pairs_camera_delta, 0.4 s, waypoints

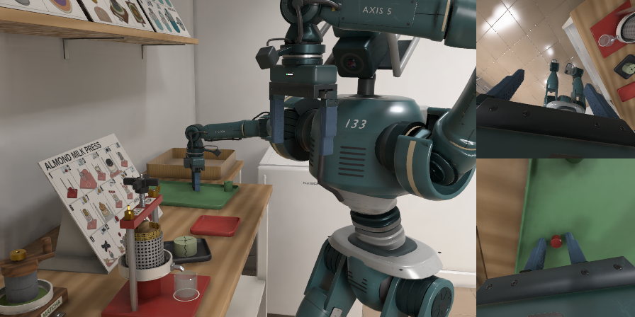R -161 107 1725, -1 98 21, 29 20 -94, 36. L 100 -28 729, 0 98 21, -53 -18 83, 110. Base. Camera 491, 0 -98 -21

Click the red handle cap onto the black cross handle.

R: position x=+0 y=+0 z=-1 rotation rx=+0.0 ry=+0.0 rz=+0.0 grip=-25 | L: position x=+0 y=+0 z=+0 | base forward=+0 left=+0 turn_left=+0.0
